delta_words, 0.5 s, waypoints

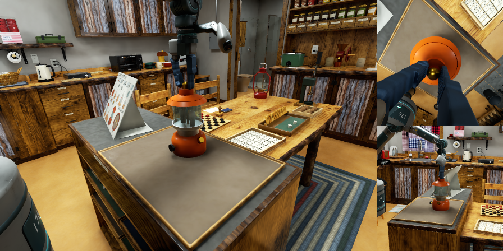R -3 122 680, 0 100 0, 89 0 -45, 26. Camera 388, -2 37 93, 100 5 0

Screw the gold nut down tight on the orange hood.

R left 1 near 1 cw 6 open 10
